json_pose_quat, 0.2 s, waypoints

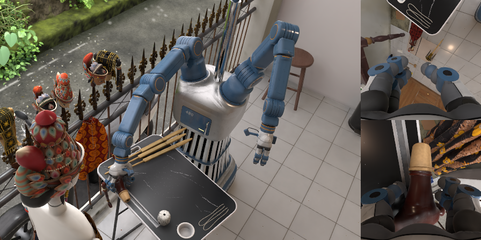R 731 -68 715, 40 26 -88, 87 -41 28, 55, tips 0 -39 116, 15 38 117, -15 38 117. L 417 420 977, 40 14 -91, -85 -32 -42, 19, tips 0 11 116, 15 -31 120, -15 -30 121. Camera 1500 564 2086, -65 -32 -68, -53 84 11
{"right": {"position": [0.731, -0.068, 0.715], "rotation": [0.005, 0.803, 0.543, 0.247], "gripper": 0.055, "thumb": [0.000, -0.039, 0.116], "index": [0.015, 0.038, 0.117], "middle": [-0.015, 0.038, 0.117]}, "left": {"position": [0.417, 0.420, 0.977], "rotation": [0.176, -0.803, 0.555, -0.126], "gripper": 0.019, "thumb": [0.000, 0.011, 0.116], "index": [0.015, -0.031, 0.120], "middle": [-0.015, -0.030, 0.121]}}

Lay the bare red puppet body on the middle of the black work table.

{"right": {"position": [0.733, -0.066, 0.710], "rotation": [0.006, 0.802, 0.543, 0.247], "gripper": 0.056, "thumb": [0.000, -0.040, 0.116], "index": [0.015, 0.039, 0.117], "middle": [-0.015, 0.039, 0.117]}, "left": {"thumb": [0.000, 0.012, 0.116]}}
